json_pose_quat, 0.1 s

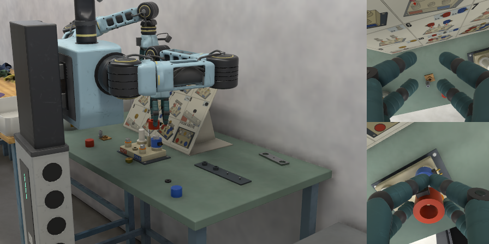R 298 11 905, -1 -1 -100, -35 -94 1, 0, tips 19 -5 130, 19 8 130, -19 25 131, -19 -23 131. L 402 284 1033, 0 0 -100, -17 -99 0, 24, tips 19 20 131, 19 -20 131, -19 -19 131, -19 19 131. Base. Camera -462 -1439 1354, 49 83 -27, 86 -51 -1
{"right": {"position": [0.298, 0.011, 0.905], "rotation": [0.004, 0.984, -0.177, -0.002], "gripper": 0.000, "thumb": [0.019, -0.005, 0.130], "index": [0.019, 0.008, 0.130], "middle": [-0.019, 0.025, 0.131], "ring": [-0.019, -0.023, 0.131]}, "left": {"position": [0.402, 0.284, 1.033], "rotation": [0.001, 0.996, -0.086, 0.001], "gripper": 0.024, "thumb": [0.019, 0.020, 0.131], "index": [0.019, -0.020, 0.131], "middle": [-0.019, -0.019, 0.131], "ring": [-0.019, 0.019, 0.131]}, "base": [0.000, 0.000, 0.000]}

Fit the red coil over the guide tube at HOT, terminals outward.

{"right": {"position": [0.292, 0.049, 0.905], "rotation": [0.001, 0.996, 0.088, 0.000], "thumb": [0.019, -0.003, 0.130], "index": [0.019, 0.005, 0.129], "middle": [-0.019, 0.019, 0.130], "ring": [-0.019, -0.017, 0.130]}, "left": {"thumb": [0.019, 0.020, 0.132]}}
